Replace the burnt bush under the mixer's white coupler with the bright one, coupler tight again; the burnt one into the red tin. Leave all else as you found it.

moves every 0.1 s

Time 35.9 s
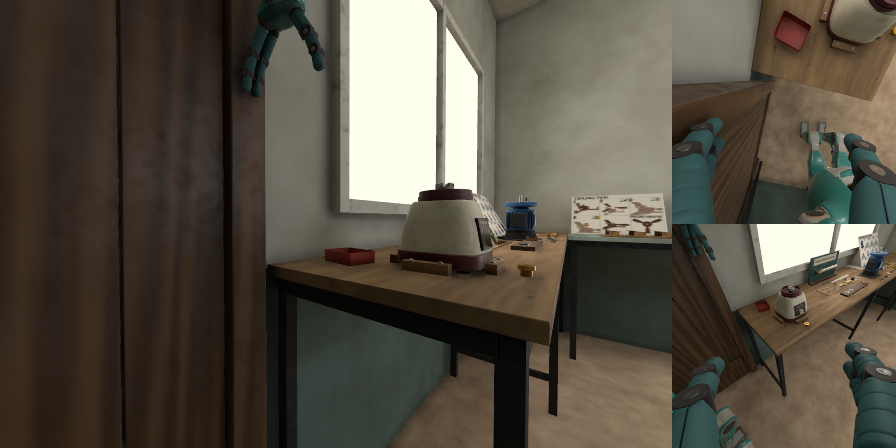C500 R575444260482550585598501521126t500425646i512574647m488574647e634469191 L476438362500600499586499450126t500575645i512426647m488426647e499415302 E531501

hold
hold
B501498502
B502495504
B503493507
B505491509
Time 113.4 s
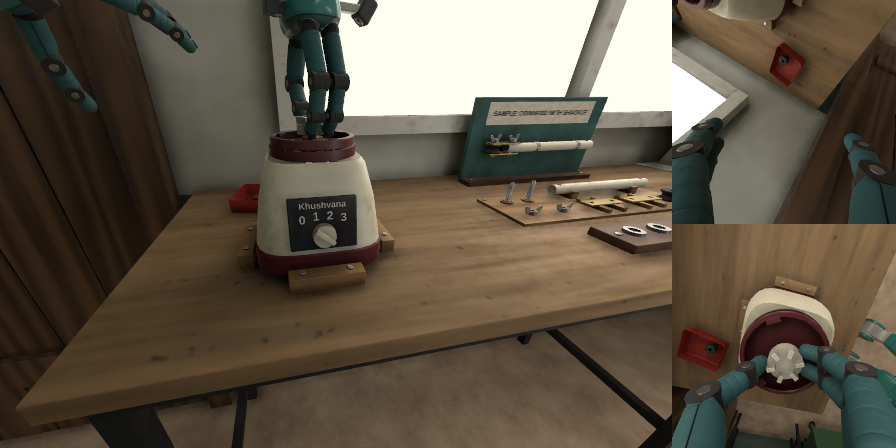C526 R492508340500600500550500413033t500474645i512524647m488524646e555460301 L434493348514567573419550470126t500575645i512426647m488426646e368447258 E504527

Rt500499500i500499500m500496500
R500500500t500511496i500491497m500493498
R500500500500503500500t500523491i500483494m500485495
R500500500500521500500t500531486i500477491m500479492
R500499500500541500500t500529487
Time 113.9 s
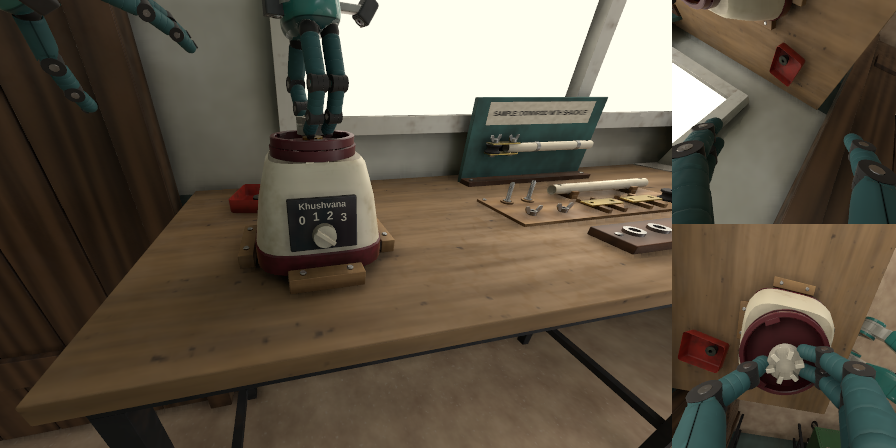C526 R492508340500600500539500408028t500477645i512522646m488522646e555460301 L434493348514567573419550470126t500575645i512426647m488426646e368447258 E504527

R500499500500550500500
R500498499501551500500t500527488e501498500
R500498499501551500500t500526489m500481493
R500498499500552500500
R500498499500552500500t500525489i500479492m500482493
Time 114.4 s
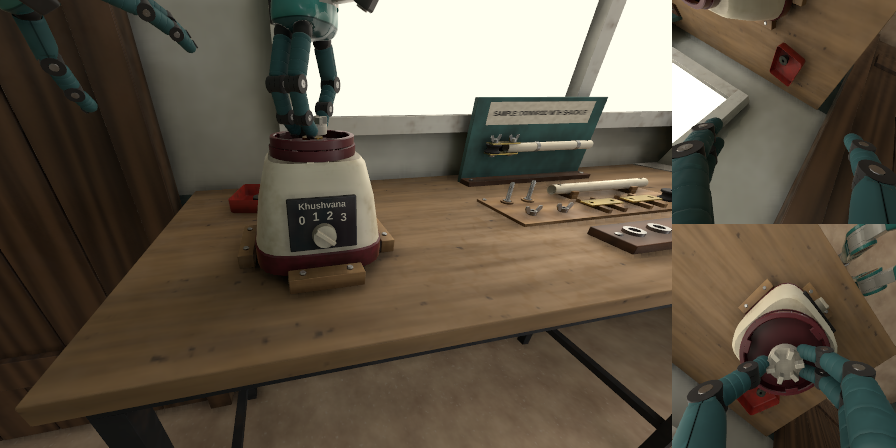C526 R492508340500600500447500415027t500477645i512522646m488521646e555461301 L434493348514567573419550470126t500575645i512426647m488426646e368447258 E504527

R500498499500551500500e501497500
R500499499501551500500i500480493
R500498499501552500500
R500498499500552500500
R500499499500552500500
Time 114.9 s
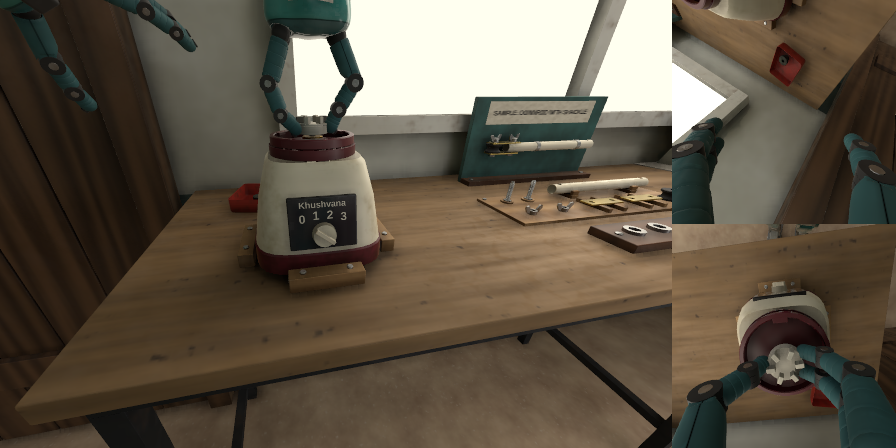C526 R492508339500600500400500496027t500477645i512522646m488521646e555461301 L434493348514567573419550470126t500575645i512426647m488426646e368447258 E504527

R499498499501552500500e500497500
R499498499501551500500
R499498500500551500500
R499498500500551500500
R499498500500552500500e499498500
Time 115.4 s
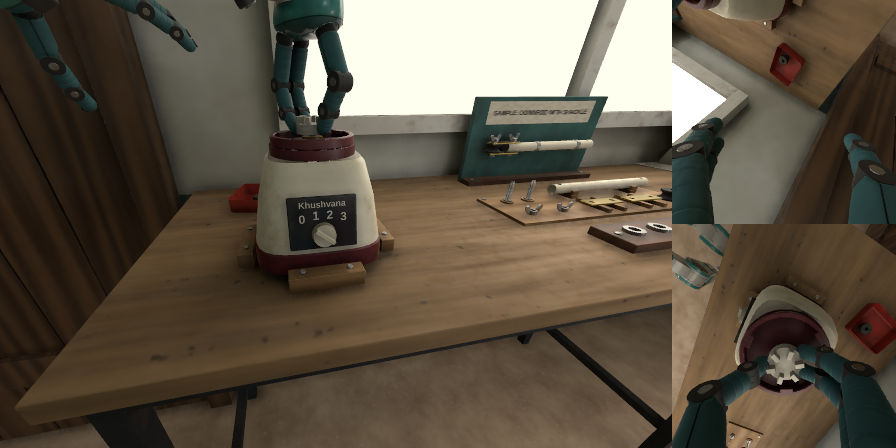C526 R492508339500600500441500580027t500477645i512522646m488521646e555461301 L434493348514567573419550470126t500575645i512426647m488426646e368447258 E504527

R499498500500552500500
R499498500500552500500
R499498500500552500500
R500498500501551500500e500498500
R500498500501551500500
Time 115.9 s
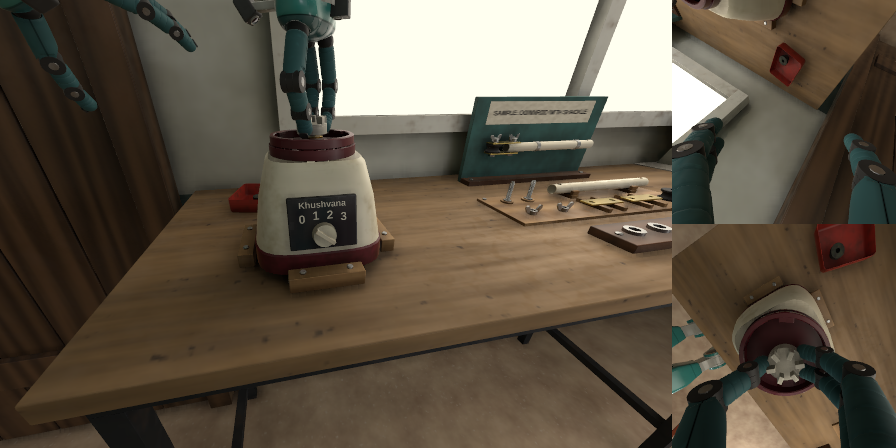C526 R492508339500600500533500594027t500477645i512522646m488521646e555461301 L434493348514567573419550470126t500575645i512426647m488426646e368447258 E504527

R500498500500552500500
R500498500499552500500
R500498500500552500500e497498501
R500498500500551500500t500519493i500485495m500486495
R500498500500551500500t500507498i500495499m500495499
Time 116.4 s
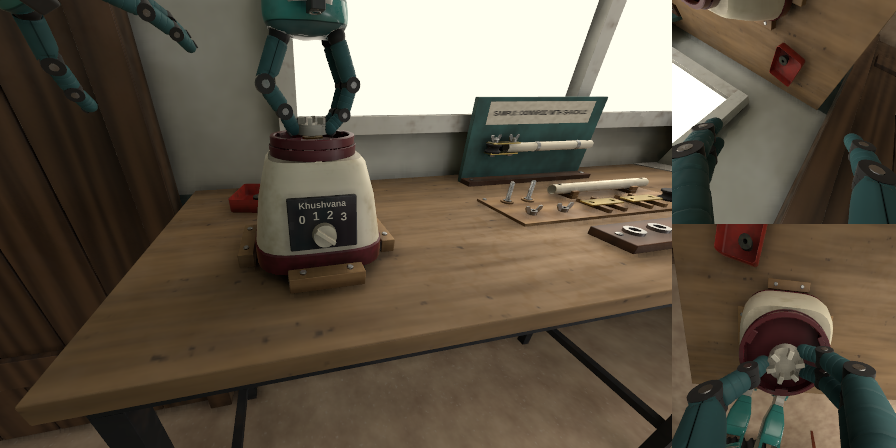C526 R492508339500600500597500525027t500477645i512522646m488521646e555462301 L434493348514567573419550470126t500575645i512426647m488426646e368447258 E504527

R500498500500548500500t500499500i500501500m500501500e499498500
R500499500500530500500t500498500i500502500m500502500
R500499500500511500500t500497500i500503500m500503500
Rt500497500i500504500m500503500
Rt500497500
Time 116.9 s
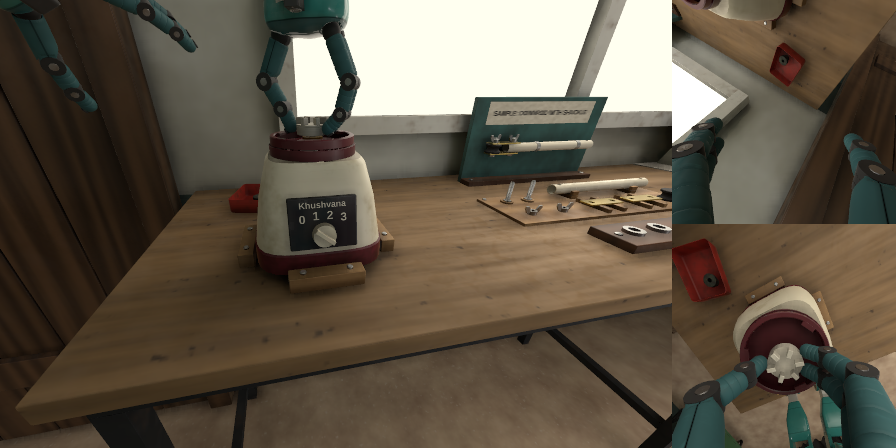C526 R492508340500600500598500479035t500473645i512526647m488525647e555461301 L434493348514567573419550470126t500575645i512426647m488426646e368447258 E504527

Rt500499500i500503500m500503500
R500501500500496500500t500499500
R500501500500478500500t500499500
R500500499500459500500m500501500
R500500499500451500500t500499500
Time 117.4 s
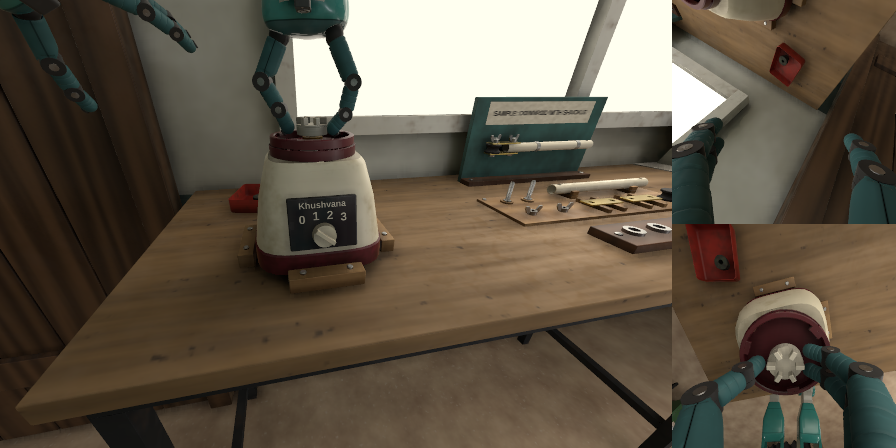C526 R492508339500600500599500512040t500471645i512528647m488528647e555462301 L434493348514567573419550470126t500575645i512426647m488426646e368447258 E504527

R501500500500449500500
R501500500500449500500e500496501
R500500500500449499500
R500499500500449500500
R500500499500449500500
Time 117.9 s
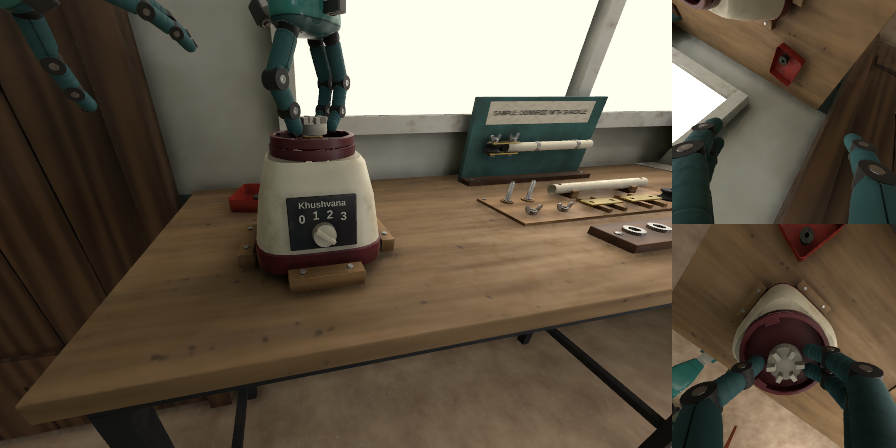C526 R492508339500600500547500588041t500470645i512528647m488529647e555461301 L434493348514567573419550470126t500575645i512426647m488426646e368447258 E504527

R501500500500448500500
R501500500500449500500
R500500500500449500500e500496500
R500500500500449499500
R501499501500449499500
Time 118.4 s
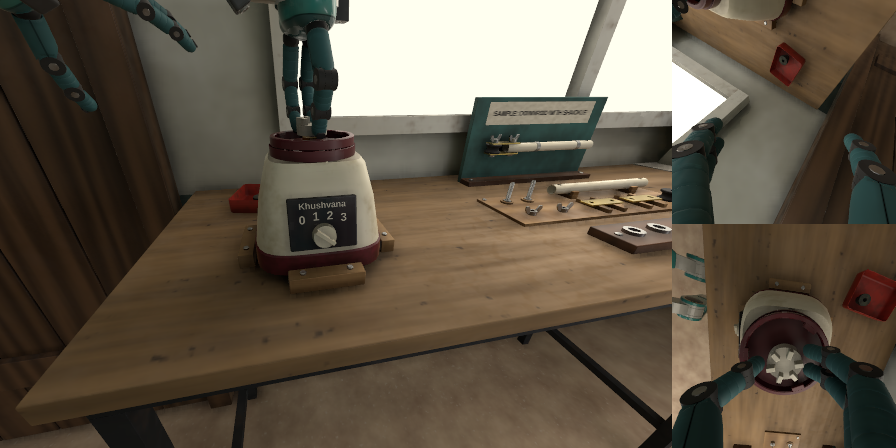C526 R492508339500600501454499589041t500470645i512528647m488529647e555460301 L434493348514567573419550470126t500575645i512426647m488426646e368447258 E504527

R501501500499449500500
R500500500499448500500
R500500500500448500500
R500500500500449500500e501496500
R500500501500449500500
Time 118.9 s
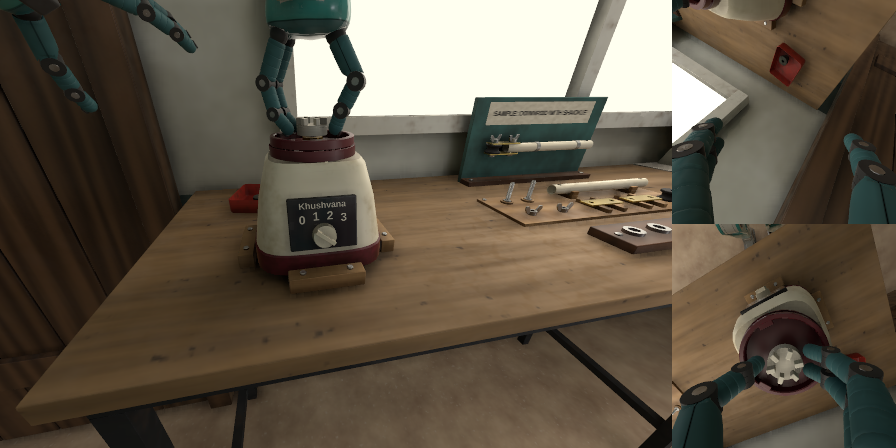C526 R492508339500600500401500512041t500470645i512528647m488529647e555460301 L434493348514567573419550470126t500575645i512426647m488426646e368447258 E504527

R500499501500449500500
R500500500500449500500
R500500500500449500500
R499500500500449500500
R499500501500448500500e499497500
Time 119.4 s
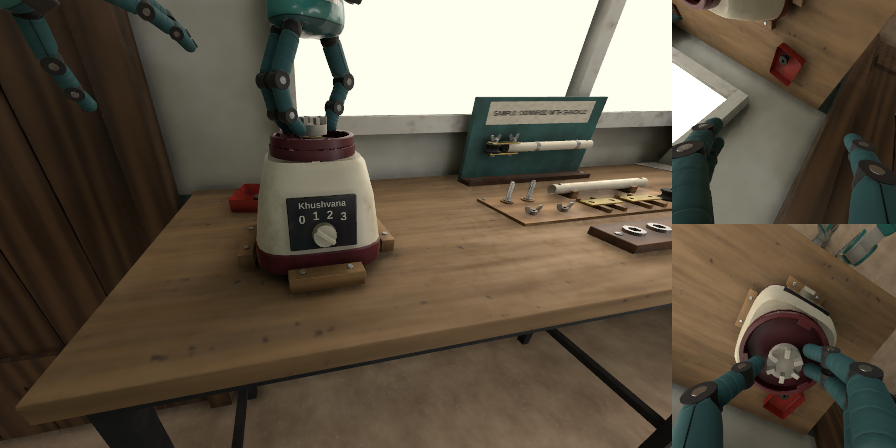C526 R492508340500600500434500425041t500470645i512528647m488529647e555461301 L434493348514567573419550470126t500575645i512426647m488426646e368447258 E504527

R500500500500448500500
R500499500500449500500
R500500500500449500500t500504500i500495500m500496500
R500500500500449500500m500495500
R499500500500452500500t500504500i500495500m500495500e499497500
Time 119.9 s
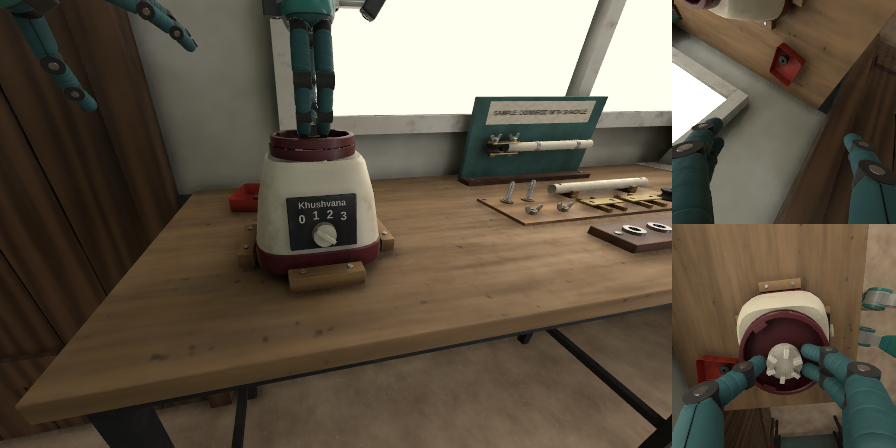C526 R492508340500600500525500403036t500473645i512525647m488526647e555460301 L434493348514567573419550470126t500575645i512426647m488426646e368447258 E504527

R499500500500470500500t500504500i500495500m500495500
Rt500499500i500495500m500495500
Rt500510497i500491497m500492498
Rt500522492i500483494m500484494
R500500501500503500500t500529487i500478491m500479491
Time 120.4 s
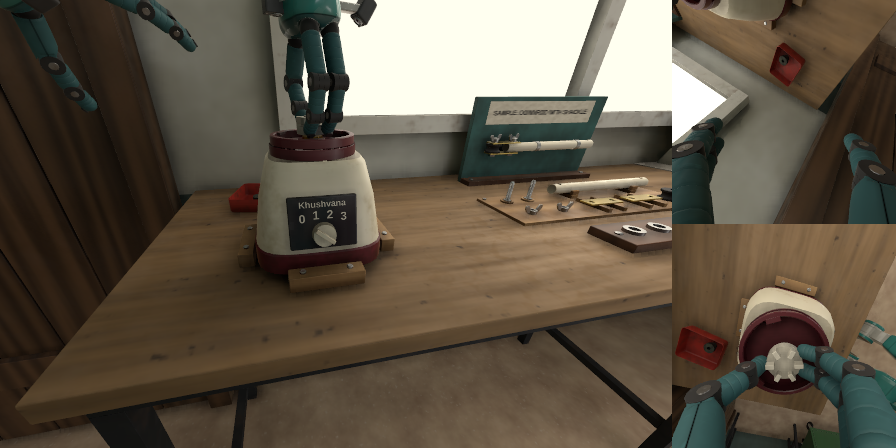C526 R492508340499600500549500413029t500475645i512522647m488521646e555460301 L434493348514567573419550470126t500575645i512426647m488426646e368447258 E504527

R500499500500521500500t500527488i500479492m500481492
R501499500500541500500i500478491m500480492
R501499500500550500500t500523491i500480493m500482494
R501499500500551499500t500519493i500484494m500486495e500497499
R501499499500551500500t500521492i500482494m500484495
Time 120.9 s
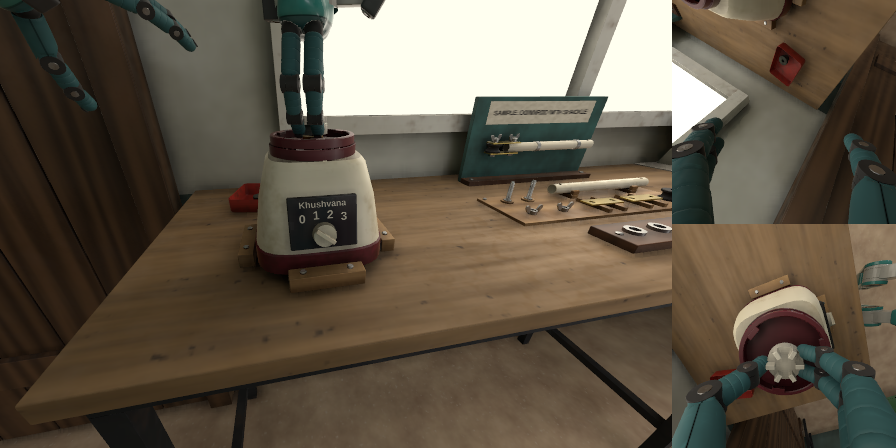C526 R492508340500600500481500402028t500477645i512522646m488521646e555460301 L434493348514567573419550470126t500575645i512426647m488426646e368447258 E504527

R501499499500552500500t500519493i500484494m500486495
R501499499500552500500t500522492i500482494m500484495
R501499499500551500500t500524491i500480493m500482494
R501499499500551500500t500525490i500479492m500481493e501498500
R500499499500551500500t500524490
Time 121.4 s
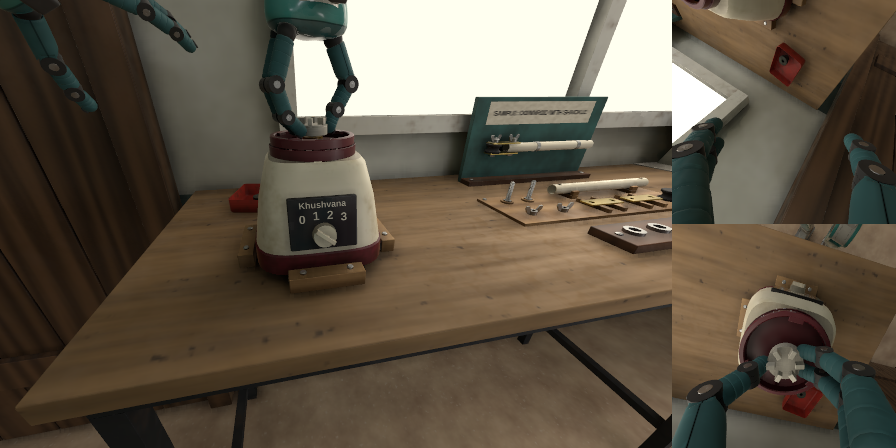C526 R492508340500600500408500460027t500477645i512522647m488521646e555460301 L434493348514567573419550470126t500575645i512426647m488426646e368447258 E504527

R500499498500551500500i500480492m500482493
R500499498500551501500t500523491i500480493
R499499499500551501500t500521492i500482494m500484494e501499500
R499499499500551500500t500523491i500481493m500482494
R499499499500552500500t500520492i500483494m500485495
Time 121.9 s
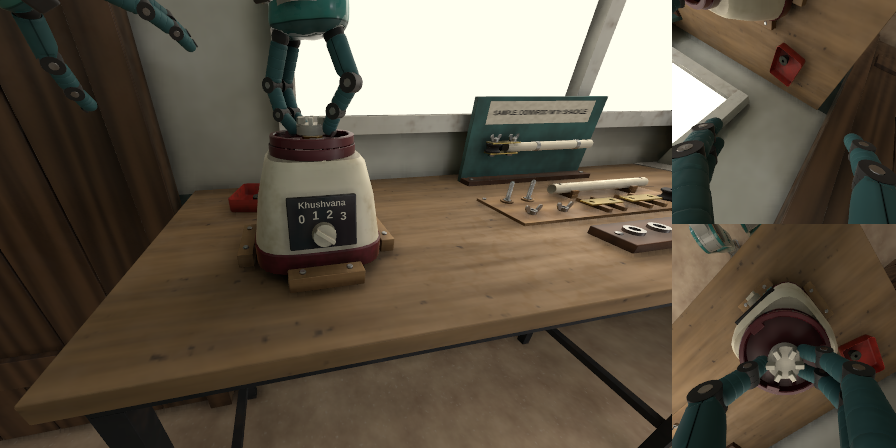C526 R492508340500600500415500553027t500477645i512522647m488521646e555460301 L434493348514567573419550470126t500575645i512426647m488426646e368447258 E504527

R499499499500551501500t500516494i500486495m500488496
R499499499500551501500t500518494i500484495m500486496e501499500
R499499499500552500500t500521492i500483494m500484494
R499499500501552500500t500517494i500485495m500487496
R498499500501551500500
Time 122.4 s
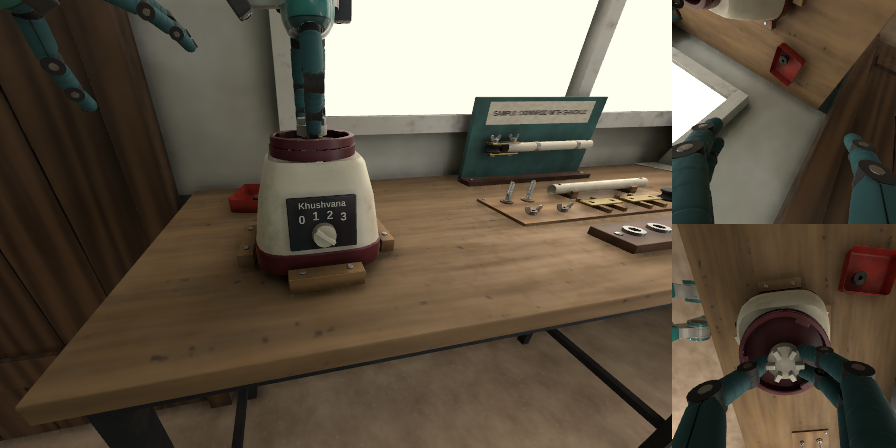C526 R492508339500600500496500600028t500476645i512522647m488521646e555461301 L434493348514567573419550470126t500575645i512426647m488426646e368447258 E504527

R499499500500551500500t500520493i500483494m500485495e499499500
R499499500500551500500t500522492i500482494m500483494
R499499501501551500500t500523491i500481493
R499499501501551500500t500522491
R499499501501552500500e500498500
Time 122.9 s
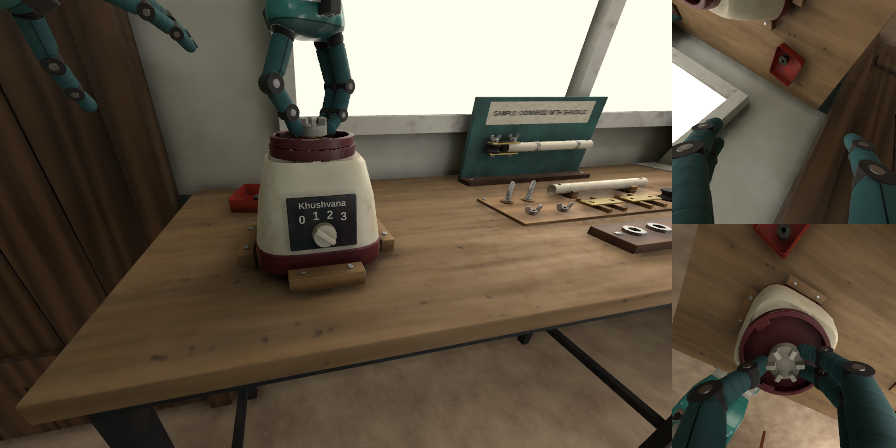C526 R492508339500600500580500561028t500477645i512522647m488521647e555462301 L434493348514567573419550470126t500575645i512426647m488426646e368447258 E504527

R499499501500552500500t500517494i500486495m500487495
R500499501500551500500t500506499i500495499m500495499
R500499501501548500500t500499500i500501500m500501500
R500499501501530500500t500498500i500502500m500502500
Rt500497500i500503500m500503500
